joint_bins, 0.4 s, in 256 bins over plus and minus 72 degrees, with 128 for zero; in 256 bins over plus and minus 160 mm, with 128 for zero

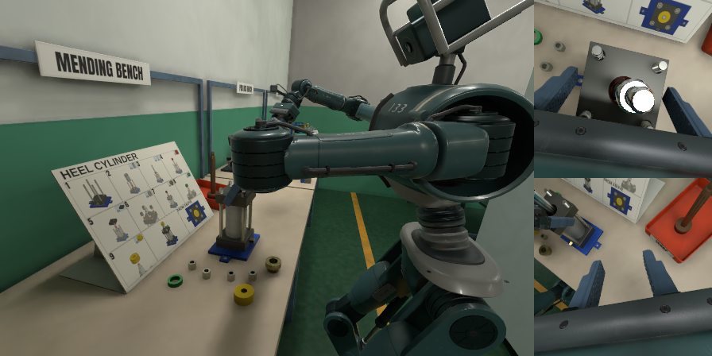R joints 104 74 -88 117 -78 63 -2, 468 -241 309, 45 45 -77, 71 -71 0, 49. L joints 85 22 -89 108 -125 88 85, 491 30 167, 50 -1 -87, -1 -100 0, 107. Torso joints 400. Base. Camera 255 674 430, 22 -93 -30, -97 -24 5

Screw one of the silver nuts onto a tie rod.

128 128 128 128 128 128 128 114 131 128 130 129 131 130 127 249 128 128 128 128
